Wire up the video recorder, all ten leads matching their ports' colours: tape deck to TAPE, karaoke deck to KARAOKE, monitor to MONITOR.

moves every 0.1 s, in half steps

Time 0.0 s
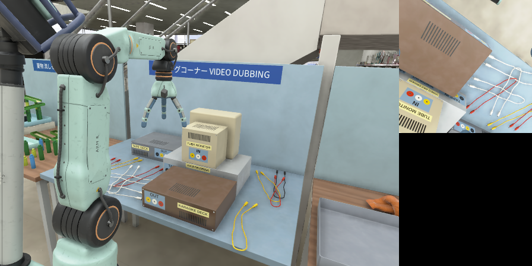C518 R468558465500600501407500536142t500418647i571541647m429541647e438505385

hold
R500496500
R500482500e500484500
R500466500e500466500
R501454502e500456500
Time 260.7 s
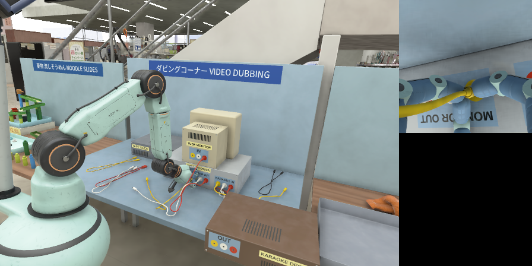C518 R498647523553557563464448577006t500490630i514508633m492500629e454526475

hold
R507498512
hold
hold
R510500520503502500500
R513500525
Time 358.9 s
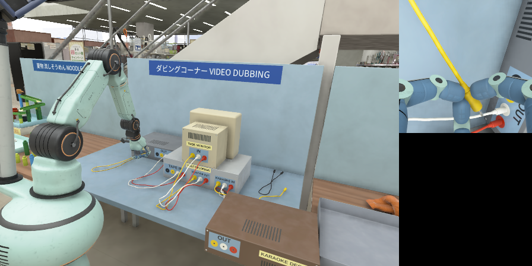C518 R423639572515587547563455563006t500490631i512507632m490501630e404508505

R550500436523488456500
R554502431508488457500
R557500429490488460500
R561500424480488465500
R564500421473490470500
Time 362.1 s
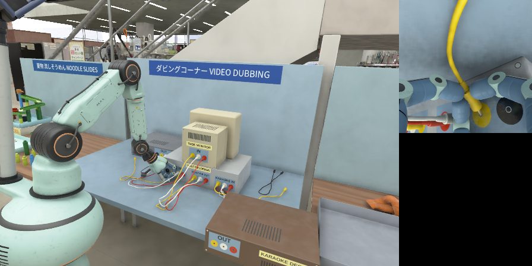C518 R467652536555579529509461591006t500490631i512507632m491500630e424519505

R503484498519468489500
R506482498521464487500
R507480500519462486500
R508480501519462486500t500508495i486493491m510500493
R508480504519466486500
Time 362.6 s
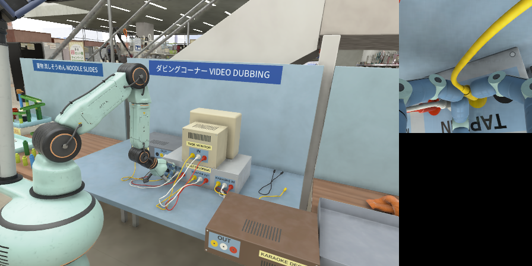C518 R468648535549564559474446580006t500490631i513507633m491499630e435522499

R506488505513478491500
R504494505
hold
hold
R504500505t500508495i484490488m512499493
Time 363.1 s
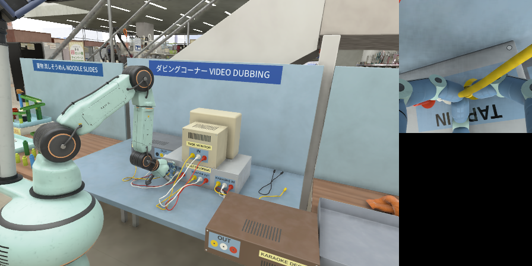C518 R468647536546559567464443574006t500490631i513508634m492499630e439523497

R505502506t500511493i481489484m515498489
R507502512i480488484
R509500516
R510498517m515498489
R511498519
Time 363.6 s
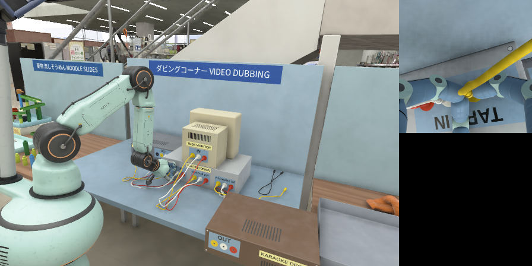C518 R469647537545559567464443574006t500490630i512508633m492498630e439524497

hold
hold
hold
R511498522
R513498525
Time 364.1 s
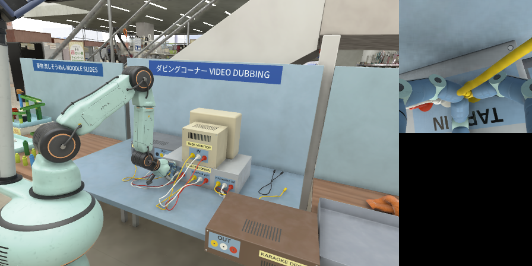C518 R469647537545559567465443574006t500489630i513507633m492498629e438524497

R511498522
R508498514i480489485m514498490
R505498511t500507497i486492490m509501494
R505498506t500498501i496498496m498507500
R502498503t500491502i504503499m491511503
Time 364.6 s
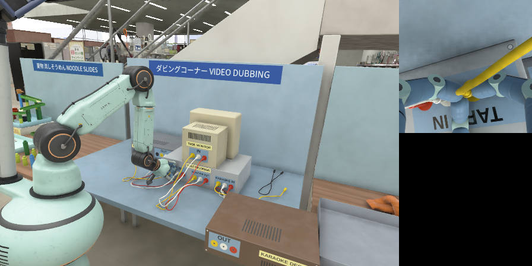C518 R469647537545559567464443574008t500488630i513507632m491500629e439524497

R500498500t500490503i505504500m489512504
R499494496t500490503i506504500m491509503
R502486493501502502500t500494502i503502501m492509503
R504476492494508509500t500496501m493508503
R507466490489516518500
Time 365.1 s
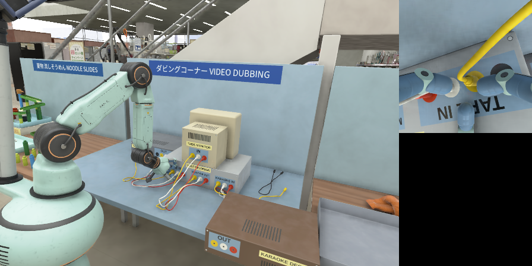C518 R469644536545562564470443577028t500476634i518511633m483511632e437520495

R505460489486524525500t500500499m495504502
R502460489484528529500t500501499
R497462490484530532500t500502499
R494464492483532535500m500499500
R494468495485532533500t500502500m503497500
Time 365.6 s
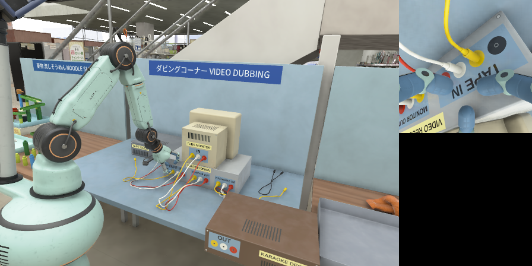C518 R469634532539582542508451587030t500478633i518511633m479513634e424503487

R495474494487528529500t500502500m503497499
R498486497493518518500m503498499
R499496498496506505500
R500500500
hold
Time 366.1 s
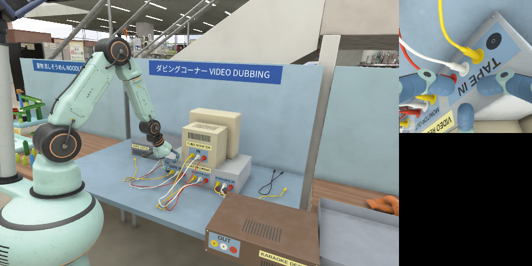C518 R468632531534588534522457588026t500479633i518511633m482511633e420499484

R498498501500498500500
R486490515499488498500
R471480531495476496500
R455476550488460494500
R440480564482448493500
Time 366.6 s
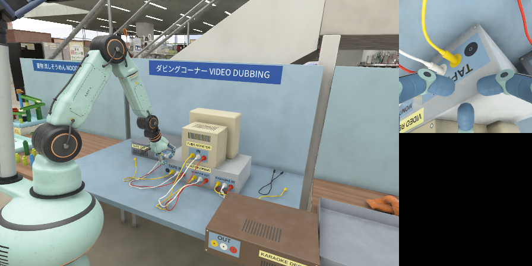C518 R460628539529589536500463593026t500479633i518511633m482511633e416497484

R435490570479440491500
R435502570477436492500
R437510566476436495500
R437512566478436497500
R438510565479436495500
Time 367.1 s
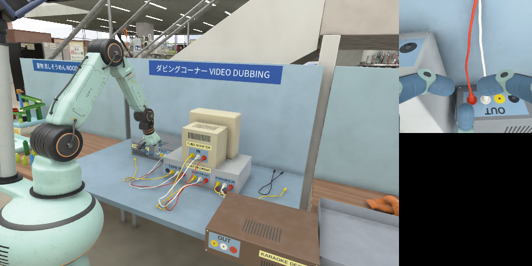C518 R443629557516594529445484582026t500479633i518511633m482511633e410500492

R442510562481436494500
R442510562481434494500
R443510561482436496500
R444510563482434496500
R443510564482434496500
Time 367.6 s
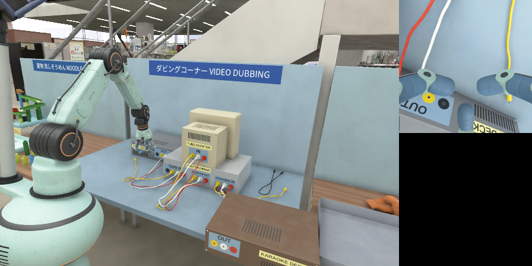C518 R427631574506598518407500535026t500479633i518511633m482511633e406507503

R441512565485434496500
R440514564486436498500
R438518565487436499500
R438526568489438498500
R440544566490440500500
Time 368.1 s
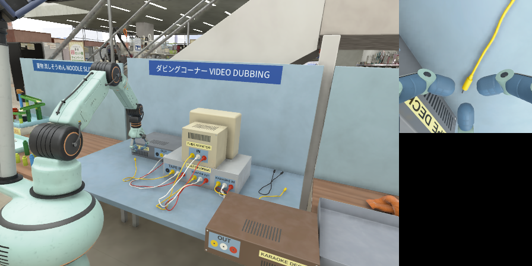C518 R410637591502600507403503476026t500479633i518511633m482511633e399521517

R444558559488446501500
R464560539491462501500
R484556519493476500500
R498532504
hold
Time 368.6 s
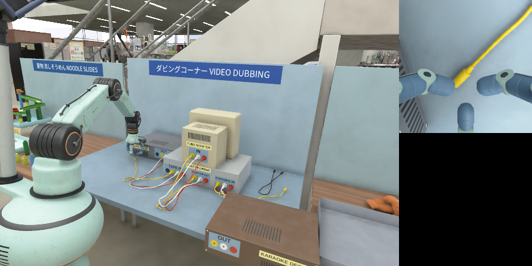C518 R403649598500600499412500452026t500479633i518511633m482511633e396539527

R502500499
hold
R500504500
R500516497501496502500
R501528494501494502500
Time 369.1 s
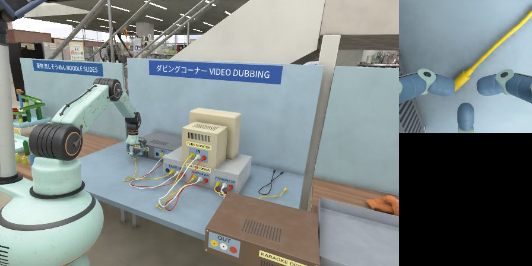C518 R403651598500600500413500451026t500479633i518511633m482511633e396540527

R502534496
R502532499
R500526500
R500518500
R500508500
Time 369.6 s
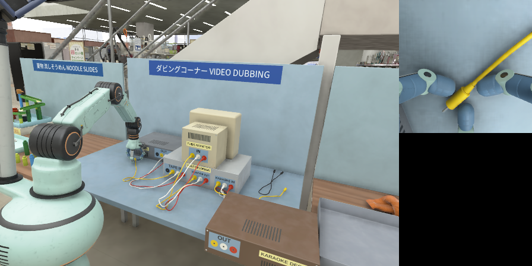C518 R403658597500600500413500450025t500480632i518511632m482511632e397544528

hold
Rt500504500i496497500m504497500
hold
hold
Rt500503501i496498501m504498501
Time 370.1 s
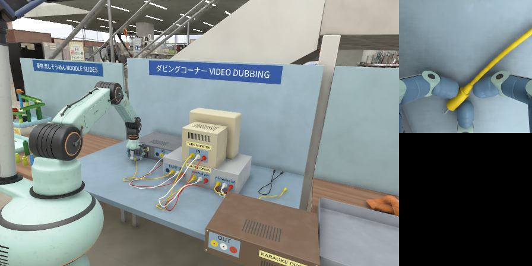C518 R403658597500600501413500450017t500483632i514508632m486508632e397544528

Rt500503501
Rt500498501i501500501m504498501
Rt500501499i497498498m503498498
Rt500505497i492496495m507496495
R500506500t500509495i488494492m510494492
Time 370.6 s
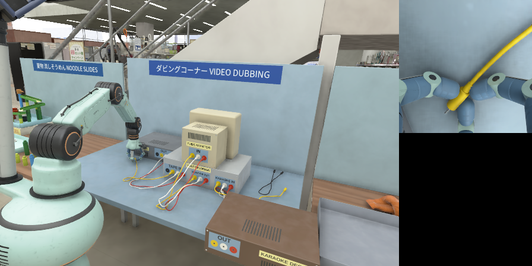C518 R403658598500600501413500450010t500485631i510506631m490507631e397544528

Ri490494493m510493492
Rt500508496m509493493
hold
hold
R499496498499498498500m508494494
R499484498
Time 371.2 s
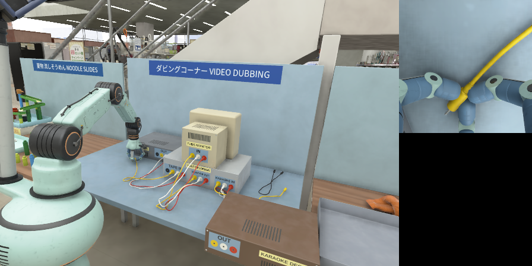C518 R403658597500600500414500449008t500486631i508506630m491507630e396544528

R499462498499500496500t500507496i495495496m507495495
R505442496502504489500t500505497i496496497m505496496
R519428489505508476500m505495497
R537426480508512464500t500506497
R555448470511514457500t500507496i494496496m506494495
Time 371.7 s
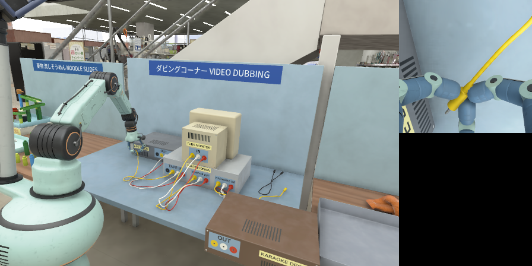C518 R408643595517599503413516454008t500485632i509506630m491507631e393530523

R568472465512514452500t500508495i493495495m508494494
R574492463512514452500i493495494m508493493
R573500464512514452500t500509495i492494494m509493493
R574502463513516451500
R576504462512516449500
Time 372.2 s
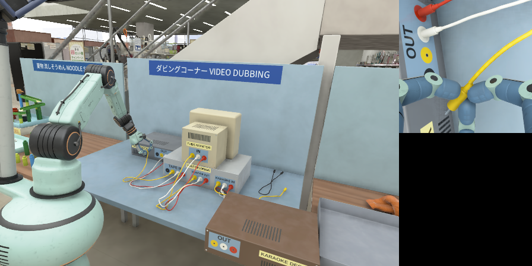C518 R429639585557581509423557471007t500486632i508506630m492507631e392525520

R576514469512514452500
R571526482511514457500
R551536505508510467500
R528542522505506476500
R514536522
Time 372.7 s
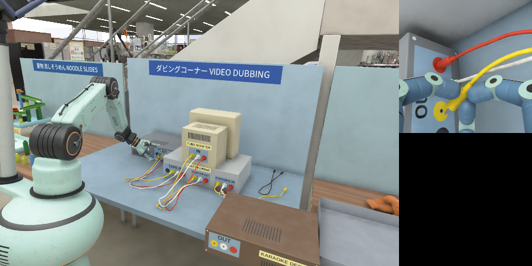C518 R445645584582557508444581484007t500486632i508506630m492507631e392540527

R508524514
R505510506502500499500t500508495i494495495m507494495
Rt500507496i495496497m505495496
hold
hold
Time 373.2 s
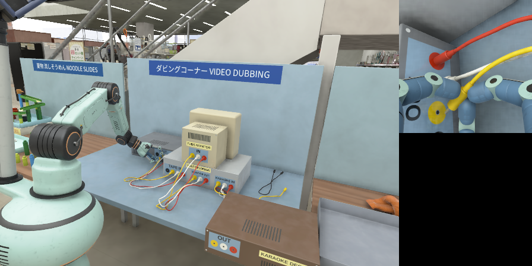C518 R446648586583556508446583485008t500486632i508506631m491507631e393544529

R505498506497502500500
R509494513496504501500
R510500517496502501500
R510508517
R507508512
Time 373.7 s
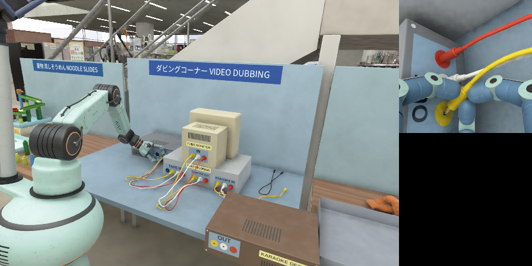C518 R447648589583556505445582483008t500486632i508506631m491507631e394547530

hold
Rt500508495i494494495m506494496
Ri493494494m507494495
Rt500509494i492493493m508493494
hold
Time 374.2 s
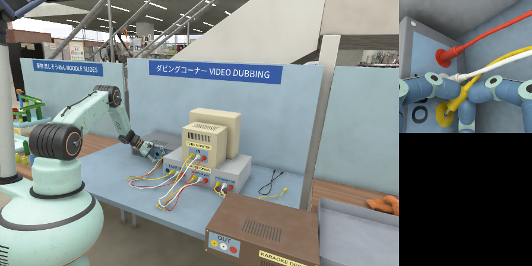C518 R448648589583556506445582483007t500486632i508506631m492506631e394548530

R500500503501498504500
R498498504503496508500
R495496506515494511500
R489498505533492515500
R485498506545492517500
